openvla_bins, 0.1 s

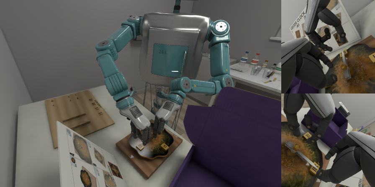R -2 170 495, -2 89 45, 73 32 -60, 18, tips 15 24 125, 15 70 125, 7 43 74. L 69 160 534, -20 94 27, 47 -15 87, 7, tips 14 -31 124, 17 -62 126, 6 -44 74. Base. Camera 1288, 5 -86 -50

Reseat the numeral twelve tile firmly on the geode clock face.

128 128 128 128 128 128 48 128 128 128 128 128 128 128 128 128 129 126 127 129 130 128 17 128 128 128 127 127 128 128 128 128 128 128 128
